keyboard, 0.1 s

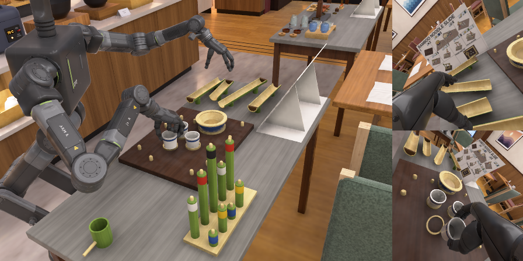R -144 701 1068, 0 100 0, 93 0 37, 48, tips 15 14 124, 24 76 125, 6 76 126, -10 43 56, -22 42 51. L 64 626 1509, 0 100 0, -93 0 37, 96, tips 15 12 123, 21 -106 124, 4 -106 125, -13 -107 122, -28 -104 102. Base. Camera 801, -3 54 84, 100 6 0

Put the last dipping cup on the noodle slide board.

R> a1 f5 w9 q1 x15
